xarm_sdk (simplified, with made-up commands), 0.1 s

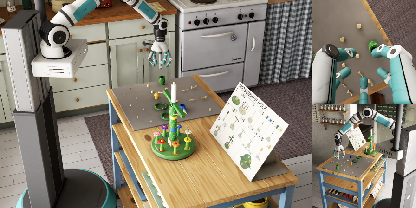R 542 397 958, -1 -1 -100, 91 41 -1, 60, tips 0 -38 146, 36 -12 146, 22 31 146, -22 30 147, -36 -12 147. Base. Camera 740 -1981 2073, -8 86 -50, 100 9 -1
arm.set_servo_cartesian([541.6, 397.2, 958.0, -179.5, 0.3, 114.0])
arm.set_gripper_position(321)
arm.move_thumb(0.0, -38.1, 146.3)
arm.move_index(36.4, -11.6, 146.4)
arm.move_middle(21.9, 30.7, 146.5)
arm.move_ring(-22.5, 30.4, 146.9)
arm.move_little(-36.1, -11.7, 146.9)
base.move(0.0, 0.0, 0.0)

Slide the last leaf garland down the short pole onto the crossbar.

arm.set_servo_cartesian([534.1, 425.9, 921.6, -179.8, 0.0, 114.1])
arm.move_thumb(0.0, -37.8, 147.1)
arm.move_index(36.3, -11.5, 147.2)
arm.move_middle(22.8, 30.6, 147.3)
arm.move_ring(-21.9, 31.0, 146.8)
arm.move_little(-36.2, -11.7, 146.9)
base.move(-0.2, -0.1, 0.0)
